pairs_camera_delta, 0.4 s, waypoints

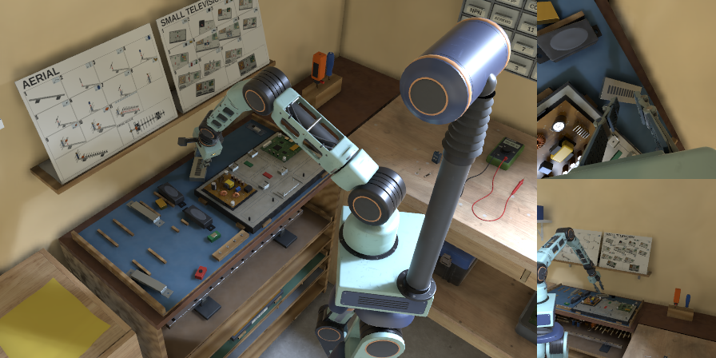R -232 -71 1859, -24 32 92, -42 -88 20, 35. Base. Camera 1299, 1 -74 -68

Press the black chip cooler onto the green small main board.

position x=+11 y=-42 z=+53 rotation rx=-19.3 ry=+0.4 rz=+30.7 | base forward=+0 left=+0 turn_left=+0.0
